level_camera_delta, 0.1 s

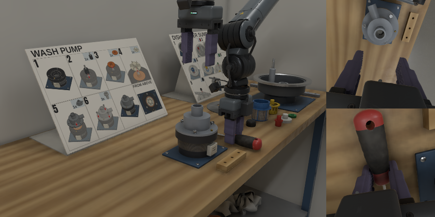R 203 359 842, 0 100 0, -70 0 -72, 27. L 85 122 762, 0 100 0, 77 0 -64, 55. Base. Camera 374, 0 31 95, 100 0 0

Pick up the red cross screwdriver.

R500500500500500500473 L500500500 B500500500
